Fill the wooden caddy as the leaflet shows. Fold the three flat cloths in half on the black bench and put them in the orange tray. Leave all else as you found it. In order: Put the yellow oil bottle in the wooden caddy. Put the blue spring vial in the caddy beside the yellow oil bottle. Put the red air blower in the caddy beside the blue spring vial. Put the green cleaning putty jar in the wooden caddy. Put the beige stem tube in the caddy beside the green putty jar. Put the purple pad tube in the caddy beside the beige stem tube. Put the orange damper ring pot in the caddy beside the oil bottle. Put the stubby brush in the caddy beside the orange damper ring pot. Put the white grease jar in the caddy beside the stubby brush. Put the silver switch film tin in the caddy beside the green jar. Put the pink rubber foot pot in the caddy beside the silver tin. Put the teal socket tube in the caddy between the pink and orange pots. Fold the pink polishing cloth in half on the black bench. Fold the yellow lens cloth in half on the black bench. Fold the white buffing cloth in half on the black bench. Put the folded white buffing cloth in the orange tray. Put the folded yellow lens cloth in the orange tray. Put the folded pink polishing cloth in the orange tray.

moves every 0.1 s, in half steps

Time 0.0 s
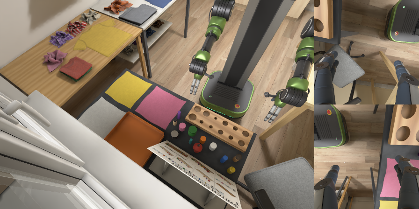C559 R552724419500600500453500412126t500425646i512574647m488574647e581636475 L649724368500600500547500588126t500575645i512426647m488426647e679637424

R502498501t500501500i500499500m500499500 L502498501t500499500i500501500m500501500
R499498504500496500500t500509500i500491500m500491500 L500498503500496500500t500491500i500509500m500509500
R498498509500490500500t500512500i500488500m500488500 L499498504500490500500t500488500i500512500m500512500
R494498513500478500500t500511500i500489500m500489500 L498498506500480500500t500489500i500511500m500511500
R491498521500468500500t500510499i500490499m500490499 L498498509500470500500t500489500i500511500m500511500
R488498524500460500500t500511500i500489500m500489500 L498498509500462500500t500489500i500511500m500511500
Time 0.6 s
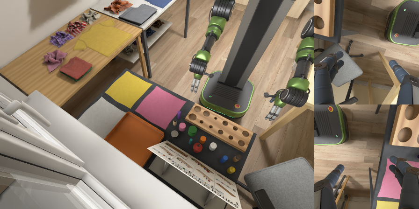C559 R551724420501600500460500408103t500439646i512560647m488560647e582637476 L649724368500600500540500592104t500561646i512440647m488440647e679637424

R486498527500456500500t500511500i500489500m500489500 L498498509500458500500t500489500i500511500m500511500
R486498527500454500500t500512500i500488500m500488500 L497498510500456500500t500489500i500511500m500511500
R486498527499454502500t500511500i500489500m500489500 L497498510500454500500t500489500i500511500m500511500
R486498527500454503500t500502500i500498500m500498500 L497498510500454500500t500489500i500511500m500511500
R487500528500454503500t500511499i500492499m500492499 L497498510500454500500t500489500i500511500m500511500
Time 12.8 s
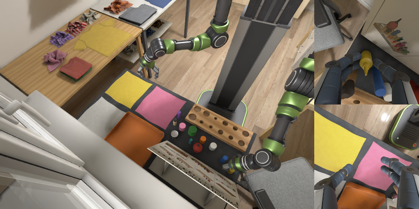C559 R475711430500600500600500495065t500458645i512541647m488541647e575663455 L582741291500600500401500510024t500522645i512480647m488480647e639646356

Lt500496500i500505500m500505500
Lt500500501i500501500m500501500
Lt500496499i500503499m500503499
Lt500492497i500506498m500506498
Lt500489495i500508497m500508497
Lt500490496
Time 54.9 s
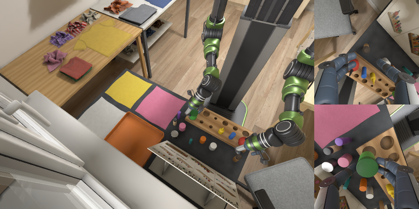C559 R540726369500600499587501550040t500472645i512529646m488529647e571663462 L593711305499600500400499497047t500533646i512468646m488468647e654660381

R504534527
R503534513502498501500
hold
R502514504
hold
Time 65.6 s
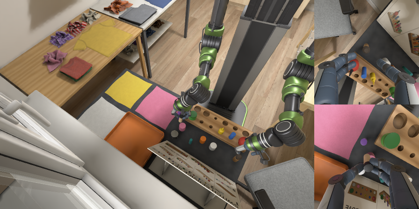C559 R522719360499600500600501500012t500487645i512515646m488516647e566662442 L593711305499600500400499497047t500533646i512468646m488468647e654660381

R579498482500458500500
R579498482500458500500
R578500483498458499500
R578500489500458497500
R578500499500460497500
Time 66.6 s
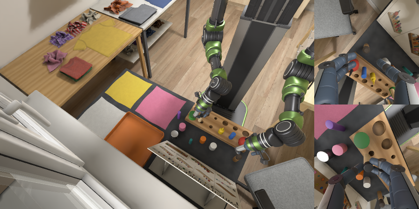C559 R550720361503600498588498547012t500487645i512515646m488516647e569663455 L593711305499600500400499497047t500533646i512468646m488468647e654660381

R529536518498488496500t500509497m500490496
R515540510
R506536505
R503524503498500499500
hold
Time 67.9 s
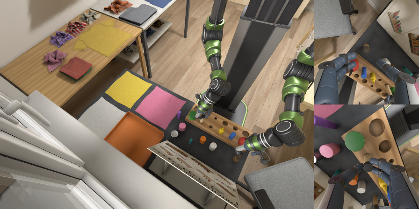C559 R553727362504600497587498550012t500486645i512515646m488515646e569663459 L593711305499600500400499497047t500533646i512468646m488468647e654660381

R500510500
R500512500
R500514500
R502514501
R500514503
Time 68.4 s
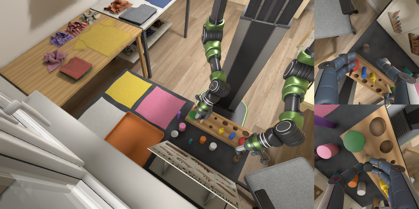C559 R553730362504600497587498550012t500486645i512515646m488515646e569663458 L593711305499600500400499497047t500533646i512468646m488468647e654660381

R500514503
R500514503
R502514501
R502512501
R502508501
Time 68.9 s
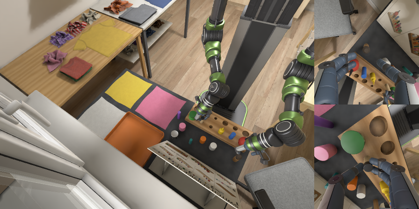C559 R553733362504600497587498550012t500486645i512515646m488515646e569663458 L593711305499600500400499497047t500533646i512468646m488468647e654660381

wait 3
Rt500505498i500496499m500495498
Rt500500501i500500501m500499500
Rt500498500i500502500m500501500
Rt500497500i500503500m500503500
Rt500496499i500504499m500504500
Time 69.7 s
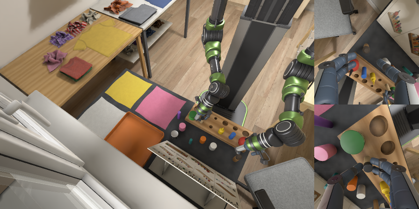C559 R553733362504600497587498550017t500483646i512517646m488518647e569663458 L593711305499600500400499497047t500533646i512468646m488468647e654660381

Rt500491500i500508500m500508500
Rt500490500i500508500m500508500
Rt500493500m500505500
hold
hold
R500496500
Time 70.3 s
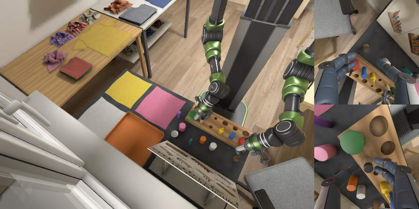C559 R553733362504600497587498550034t500474645i512525646m488525647e569663458 L593711305499600500400499497047t500533646i512468646m488468647e654660381

R500488500
R500476500
R500462503
R500454503
R500448503
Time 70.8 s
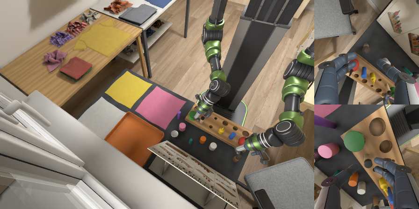C559 R553728362504600497587498550034t500474645i512526646m488525647e569663459 L593711305499600500400499497047t500533646i512468646m488468647e654660381

R500452503
R502460501
R502474501
hold
hold
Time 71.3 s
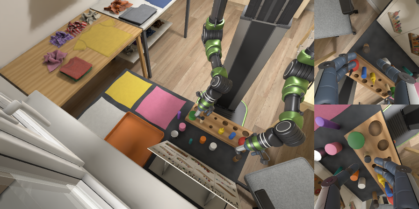C559 R553722362504600497587498550034t500474645i512526646m488525647e569663459 L593711305499600500400499497047t500533646i512468646m488468647e654660381

hold
hold
R488498506
R474496510502502501500
R453496516502506501500
R440496521502508504500
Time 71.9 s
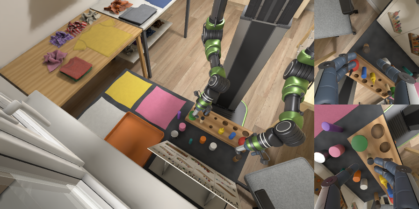C559 R549721363504600498587498549034t500474645i512526646m488525647e570663459 L593711305499600500400499497047t500533646i512468646m488468647e654660381

R429496525502510504500
R423494525502510504500
R422494527502510504500
R419494527502510504500
R420494528502510504500
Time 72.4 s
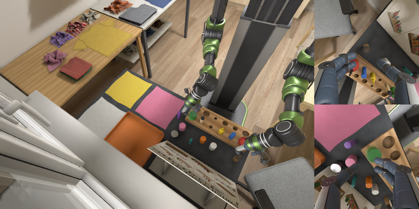C559 R534721368502600499590499543034t500474645i512526646m488525647e571663460 L593711305499600500400499497047t500533646i512468646m488468647e654660381

R422496527502510504500
R426500525502510504500
R433508523502508504500
R449526518
R466542514
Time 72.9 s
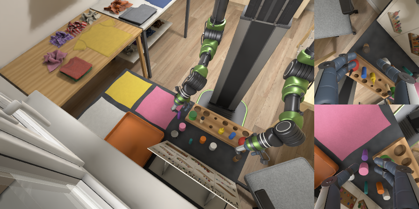C559 R521722372500600500592500538034t500474645i512526646m488525647e571663458 L593711305499600500400499497047t500533646i512468646m488468647e654660381

R482556509502502501500
R491558505
R496552505
R499540502
R502526501
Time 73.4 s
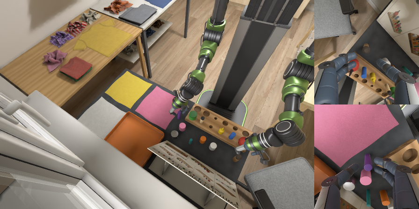C559 R519732373500600501593500537034t500474645i512526646m488525647e571663457 L593711305499600500400499497047t500533646i512468646m488468647e654660381

hold
hold
hold
hold
Rt500504500i500496500m500496500
Rt500505500m500495500
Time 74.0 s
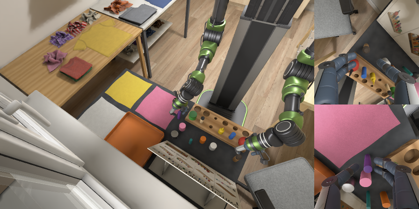C559 R519733373500600501593500537031t500475645i512524646m488523647e571663457 L593711305499600500400499497047t500533646i512468646m488468647e654660381

Rt500505500i500496500m500495500
Rt500505500i500496500m500495500
Rt500505500i500496500m500495500
Rt500505500i500496500m500495500
Rt500505500i500496500m500495500
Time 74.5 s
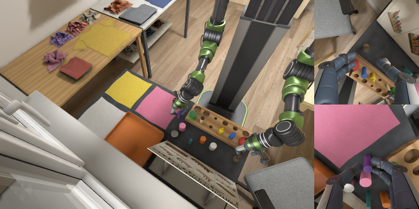C559 R519733373500600501593500537017t500483645i512518646m488516647e571663457 L593711305499600500400499497047t500533646i512468646m488468647e654660381

Rt500505500i500496500m500495500
Rt500505500i500496500m500495500
Rt500503500i500496500m500499500
Rt500499500i500496501
Rt500504498i500498499m500496498
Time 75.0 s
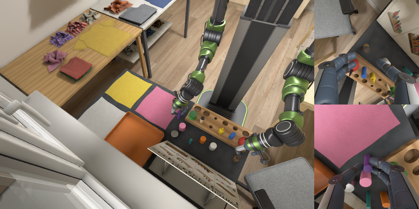C559 R519733373500600501593500537012t500485646i512515647m488514647e571663457 L593711305499600500400499497047t500533646i512468646m488468647e654660381

Rt500509496i500496498m500492497
hold
Ri500495498
hold
Rt500507498
hold
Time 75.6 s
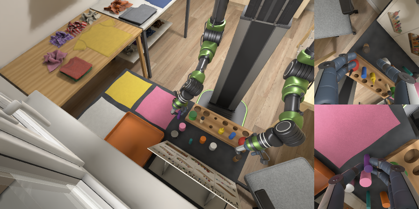C559 R519733373500600501593500537009t500487645i512515646m488513647e571663457 L593711305499600500400499497047t500533646i512468646m488468647e654660381

hold
R500486503
R500472503
R502450501
R500432500
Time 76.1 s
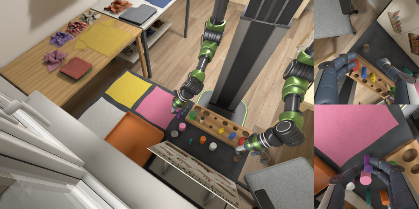C559 R519730373500600500593500537009t500487645i512515646m488513647e571663457 L593711305499600500400499497047t500533646i512468646m488468647e654660381

R502420501
R502416501
R507420501
R514426496
R529440490500498500500
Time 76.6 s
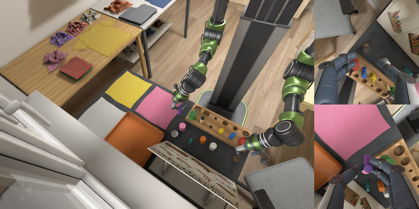C559 R520716372500600500593500537009t500487645i512515646m488513647e571663458 L593711305499600500400499497047t500533646i512468646m488468647e654660381

R541456484501496498500
R556472479501494498500
R568484473500494497500
R576492469500494497500
R579496469500494497500
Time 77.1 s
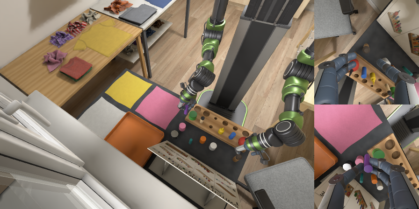C559 R530710368500600501592499540009t500487645i512515646m488513647e570663458 L593711305499600500400499497047t500533646i512468646m488468647e654660381

R580498467500492497500
R580500467
R580500467500492497500
R580500467500494497500
R580498467501492496500
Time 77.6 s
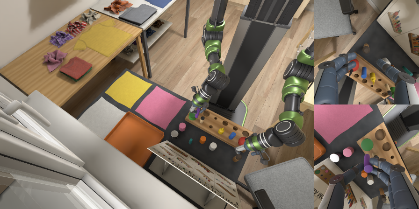C559 R545710362501600501590498544009t500487645i512515646m488513647e569663455 L593711305499600500400499497047t500533646i512468646m488468647e654660381

R580498467
R580498467500492497500
R578502471500494497500
R571510473500492497500
R560522477
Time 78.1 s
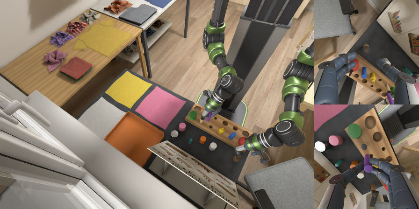C559 R560710355503600501588497548009t500487645i512515646m488513647e569663449 L593711305499600500400499497047t500533646i512468646m488468647e654660381

R544538484
R529552490
R517562495
R508564499i500494497m500494498
R504554501
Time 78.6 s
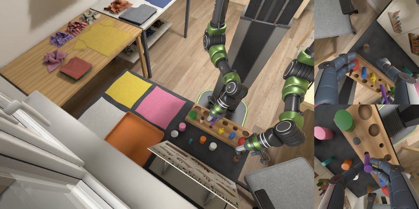C559 R566720353504600502587496550009t500487645i512515646m488513647e570663447 L593711305499600500400499497047t500533646i512468646m488468647e654660381

R502542501
R500526503
hold
hold
hold
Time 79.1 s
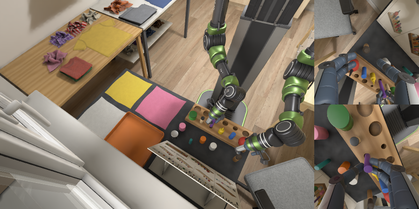C559 R566725353504600502587496550009t500487645i512515646m488513647e570663447 L593711305499600500400499497047t500533646i512468646m488468647e654660381

hold
R500500500497500500500
R500500500496498502500
R500502503493498502500
R500502503493500502500
R500502503493500502500
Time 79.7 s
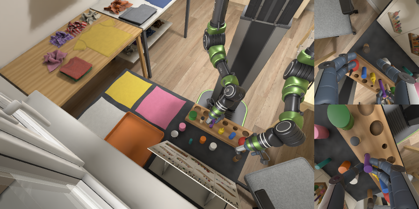C559 R566726353503600499586498550009t500487645i512515646m488513647e570663448 L593711305499600500400499497047t500533646i512468646m488468647e654660381

hold
hold
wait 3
R500500503
R500502503
R500506503
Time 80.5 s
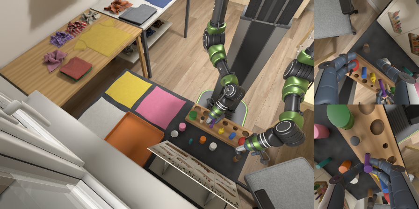C559 R566726353502600497587500550009t500487645i512515646m488513647e570663449 L593711305499600500400499497047t500533646i512468646m488468647e654660381

R500510503
R502512501
R502512501
R502512501
R499514502
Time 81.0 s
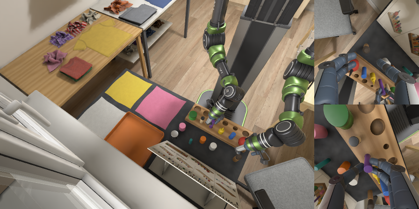C559 R566728353502600497587500550009t500487645i512515646m488513647e570663449 L593711305499600500400499497047t500533646i512468646m488468647e654660381

R499514502
R499514502
R502512501
R502510501
hold
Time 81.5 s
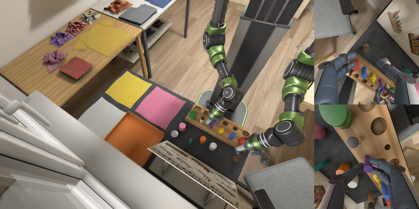C559 R566731353502600497587500550009t500487645i512515646m488513647e570663449 L593711305499600500400499497047t500533646i512468646m488468647e654660381

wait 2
Rt500506498i500495499
Rt500502499i500498499m500498499
Rt500499500i500501500m500501500
Rt500498500i500502500m500502500
Rt500497500i500503500m500504500
Rt500496500i500504500m500505500
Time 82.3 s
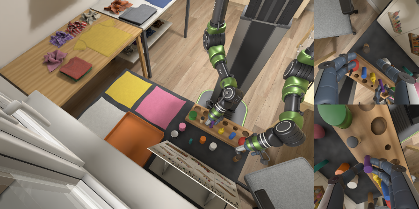C559 R566732353502600497587500550014t500485645i512517646m488515647e570663449 L593711305499600500400499497047t500533646i512468646m488468647e654660381

Rt500488500i500512500m500511500
Ri500509501
Ri500505501
hold
hold
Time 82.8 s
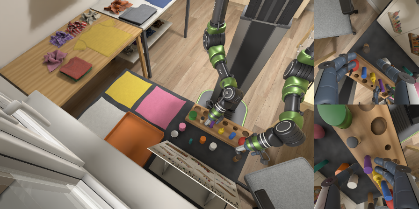C559 R566732353502600497587500550035t500473645i512526647m488526647e570663449 L593711305499600500400499497047t500533646i512468646m488468647e654660381

R500492503i500501500
R500484503i500501500
R500470503
R499460502
R500452500
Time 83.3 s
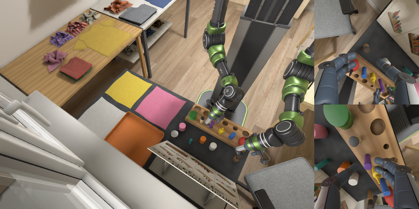C559 R566727353502600497587500550036t500473645i512526647m488526647e570663449 L593711305499600500400499497047t500533646i512468646m488468647e654660381

R499452502
R502458501
R500470503
R500482503
hold
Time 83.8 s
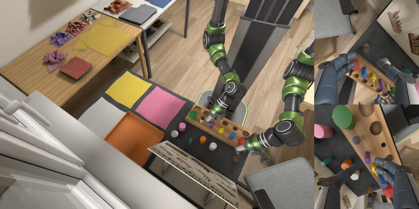C559 R565721353502600497587500550036t500473645i512526647m488526647e570663450 L593711305499600500400499497047t500533646i512468646m488468647e654660381

hold
hold
R502498501
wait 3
R493500492t500494500i500506500m500506500
R485502480502498501500
R473506463502496501500
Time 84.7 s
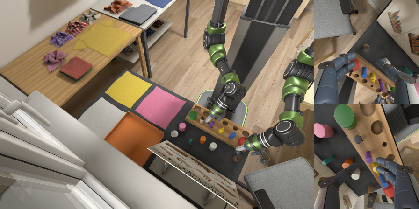C559 R564721351502600497586500550045t500468646i512531647m488531647e570663449 L593711305499600500400499497047t500533646i512468646m488468647e654660381

R463508450502494501500
R457510442503494503500
R454508437503494503500
R454510437503494503500
R454512439
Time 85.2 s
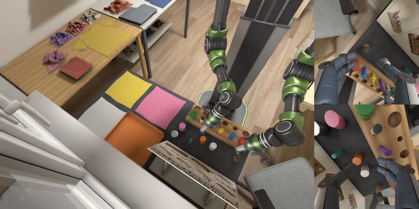C559 R556723340501600500584499554048t500467645i512532647m488532647e570662438 L593711305499600500400499497047t500533646i512468646m488468647e654660381

R460522447502496501500
R469534459500496503500
R480550474
R489562486
R495566496
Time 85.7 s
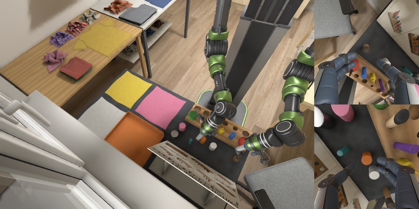C559 R551731333500600501583500555048t500467645i512532647m488532647e569660428 L593711305499600500400499497047t500533646i512468646m488468647e654660381

R497564500
R500554503
R500542503
hold
R502512501
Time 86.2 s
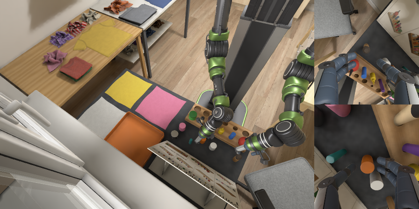C559 R551740333500600500583500555048t500467645i512532647m488532647e569659426 L593711305499600500400499497047t500533646i512468646m488468647e654660381

hold
hold
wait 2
Rt500505500i500495500m500495500
hold
Rt500505500i500495500m500495500
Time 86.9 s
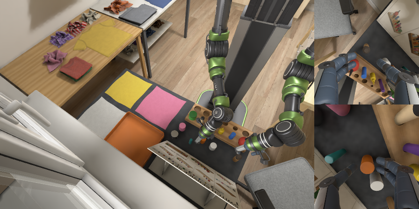C559 R551741333500600500583500555041t500470646i512529647m488529647e569659426 L593711305499600500400499497047t500533646i512468646m488468647e654660381

Rt500505500i500495500m500495500
Rt500505500i500494500m500495500
Rt500505500m500495500
Rt500505500i500494500m500495500
Rt500505500i500494500m500495500
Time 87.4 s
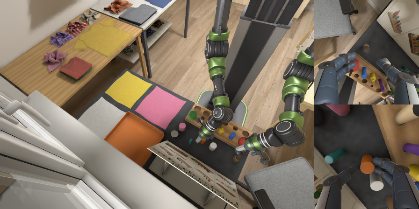C559 R551741333500600500583500555028t500477646i512522647m488522647e569659426 L593711305499600500400499497047t500533646i512468646m488468647e654660381

Rt500502500i500494500m500495500
Rt500503499i500498499m500498499
Rt500507497i500495498m500495498
Rt500512496i500493497m500493497
Rt500511496i500492497m500492497
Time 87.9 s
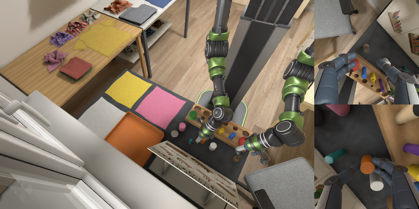C559 R551741333500600500583500555023t500480645i512520647m488520646e569659426 L593711305499600500400499497047t500533646i512468646m488468647e654660381

Ri500491497m500491497
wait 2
R500486503
R499472502
R499450502
R499432502
R500420503
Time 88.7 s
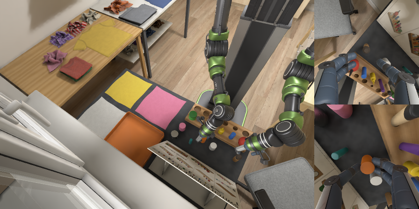C559 R551735333500600500583500555023t500480645i512520647m488520646e569659427 L593711305499600500400499497047t500533646i512468646m488468647e654660381

R500416503
R503416503
R506420505
R516430513501502498500
R526444521501504498500
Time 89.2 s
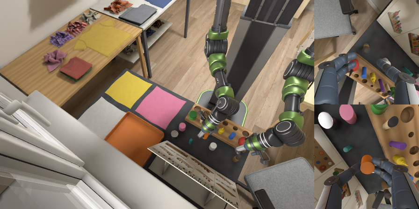C559 R552720333500600500583500555023t500480645i512520647m488520646e569660430 L593711305499600500400499497047t500533646i512468646m488468647e654660381

R540460530500506497500
R552474537498508499500
R560486544498510499500
R566494549498510499500
R571498550498512499500
